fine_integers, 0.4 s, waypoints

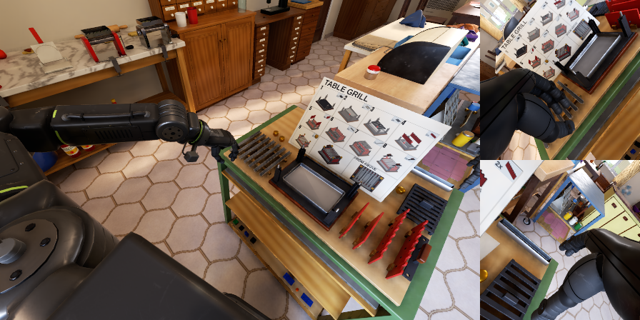R 718 -357 204, 6 -2 -100, 95 -31 7, 81, tips 13 -11 103, 20 89 104, 5 90 105, -9 34 56, -18 32 51. L 431 258 215, 8 -6 -99, -82 57 -10, 16, tips 13 -25 104, 20 -53 105, 5 -54 105, -8 -34 55, -18 -33 50. Base. Head 29 49. Camera 122 39 639, 57 32 -75, 49 -87 0
71784,-35727,20441,24985,18128,569,8060,1267,-1057,10323,1987,8894,10430,527,8961,10529,-857,3401,5584,-1819,3230,5056,43067,25802,21475,-14356,27381,-1431,1610,1253,-2471,10398,2030,-5329,10516,532,-5352,10504,-849,-3429,5518,-1754,-3311,5006,0,0,0,5146,8501

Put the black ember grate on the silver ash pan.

71731,-35799,17926,24979,18133,570,7429,1267,-257,10423,1987,7794,10530,527,8161,10529,-860,3414,5579,-1800,3228,5051,43067,25810,21473,-14355,27378,-1431,1643,1206,-2526,10452,2029,-5332,10515,532,-5347,10506,-853,-3429,5522,-1765,-3313,4973,2,-10,1,5146,8501
